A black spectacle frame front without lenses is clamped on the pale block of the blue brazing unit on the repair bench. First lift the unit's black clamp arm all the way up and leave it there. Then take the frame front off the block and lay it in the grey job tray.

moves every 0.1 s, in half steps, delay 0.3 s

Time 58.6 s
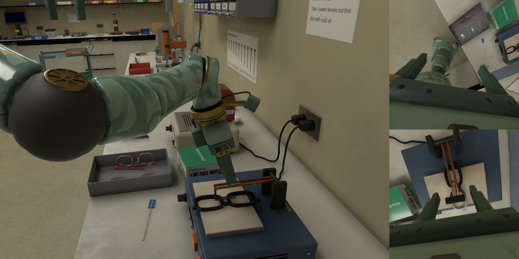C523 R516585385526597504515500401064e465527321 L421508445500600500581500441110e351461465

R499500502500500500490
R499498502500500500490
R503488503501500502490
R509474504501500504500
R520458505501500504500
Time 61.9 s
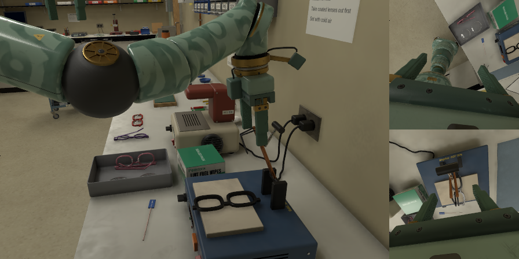C523 R526565387510600501515500401076e471522339 L421508445500600499581500441110e351461465

R438566491
R464584495501500504503e482534486
R485594500
R499594502
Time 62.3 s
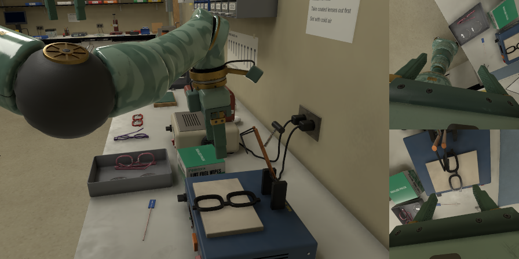C523 R508571384509600501516500401076e468521322 L420508445500600499581500441110e351461465

R504578501501500502500
R504558501
R502532499
hold
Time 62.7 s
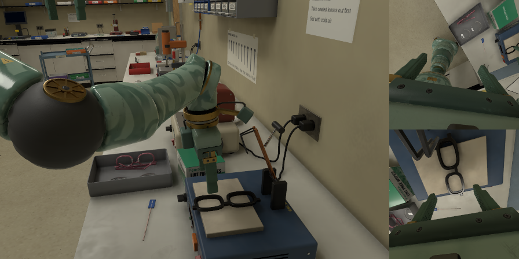C523 R506592384507600502516501401079e464531323 L421508445500600500581500441110e351461465

hold
hold
hold
hold
hold
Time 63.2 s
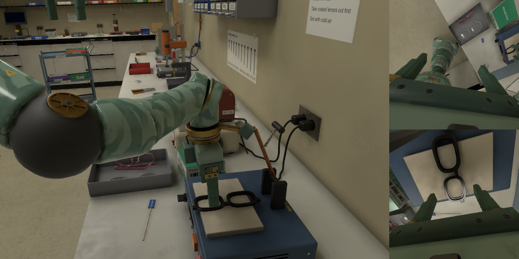C523 R506596384507600502516501401079e463533324 L420508445500600500581500441110e351461465

R501498502
hold
R498498501
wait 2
R499516496498500501491
R498530494498500501486
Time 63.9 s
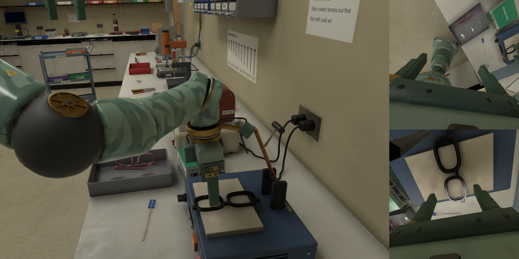C523 R506596384507600502516501401079e463533324 L420508445500600500581500441110e351461465

R497532497
R499522498500500500496
R499512498
R498504501
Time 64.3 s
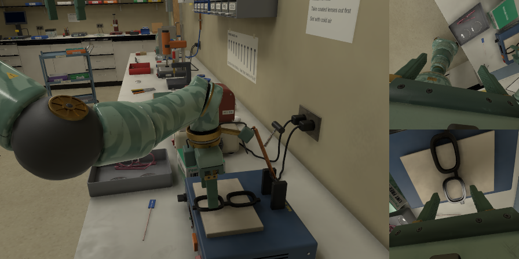C523 R506600383507600501515500401065e462535325 L420508445500600500581500441110e351461465

R498502501
hold
hold
R500498500500500500486
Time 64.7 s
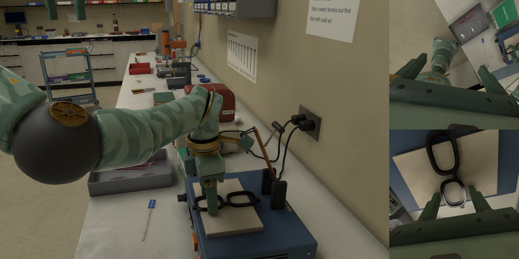C523 R506603383507600501515500401061e461536325 L420508445500600500581500441110e351461465

hold
hold
R500498500500500500496
hold
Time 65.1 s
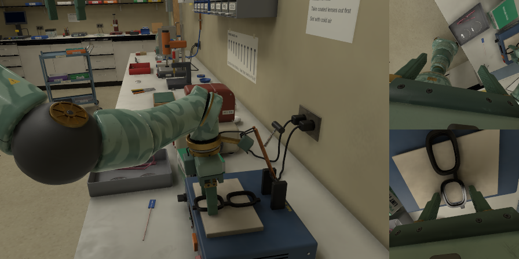C523 R506603383507600501515500401056e461536325 L420508445500600500581500441110e351461465

hold
R498500499
hold
hold
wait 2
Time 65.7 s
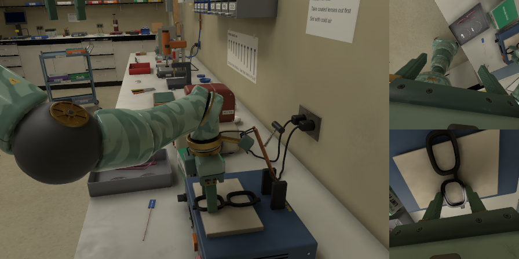C523 R506603383506600501515500401049e461536325 L420508445500600500581500441110e351461465

R490474501
R474450505499500498500
R452444523
R431454545
R422470566
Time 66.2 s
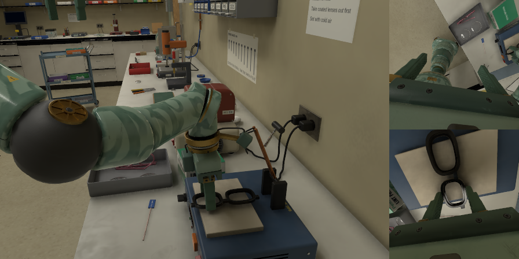C523 R504598384507600501515500401049e462534323 L421508445500600500581500441110e351461465

R419488579500498500500
R420496581e492538558
R420498581e488540563
R419498579502498499500
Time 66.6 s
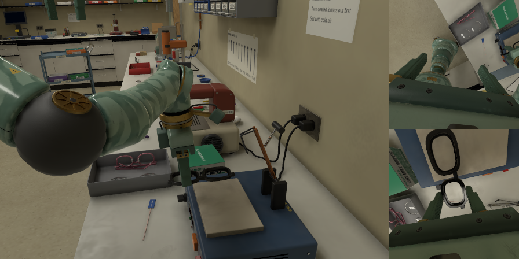C523 R491592394507600500516499401049e463533325 L420508445500600500581500441110e351461465

R420498581
R420498581
R420498581
R419498579500498500500
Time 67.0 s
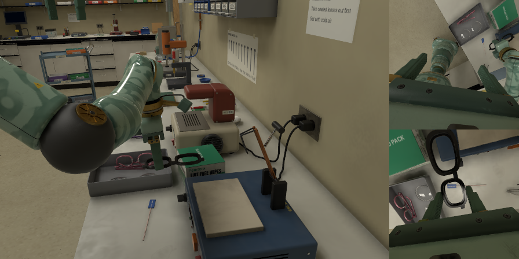C523 R474592411507600501517499401049e461541338 L420508445500600500581500441110e351461465

R419498579e468522583
R419502577502498499500
R422512574
R434538565502498499500
